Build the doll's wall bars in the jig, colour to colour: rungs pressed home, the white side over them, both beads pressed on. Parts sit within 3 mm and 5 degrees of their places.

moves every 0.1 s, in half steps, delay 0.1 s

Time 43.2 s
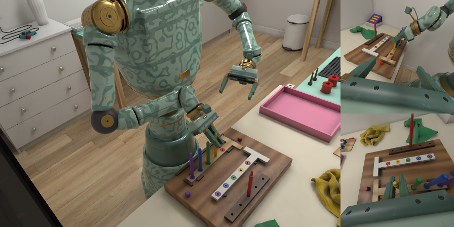C539 R529678423553571454435500424011e436632415 L551660475452539422415500553110e574614586

R498526500
hold
hold
R498514500
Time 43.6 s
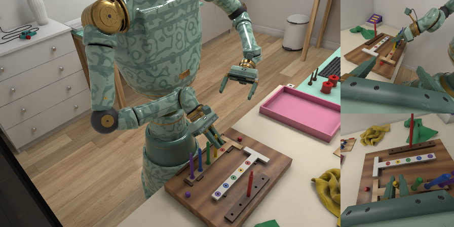C539 R529678423554571454435500424011e436632415 L551660475452539421415500553110e574614586

R498504500502500502516
R498500500
hold
hold
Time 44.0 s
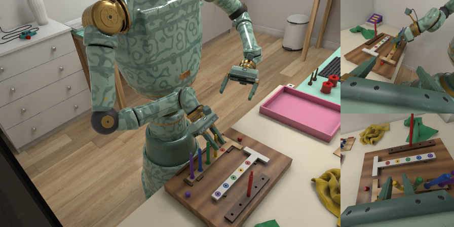C539 R529679423553571455435500424027e436632415 L551660475451539422415500553110e574614586

R500496500
R500486500
R500470500
R500444498
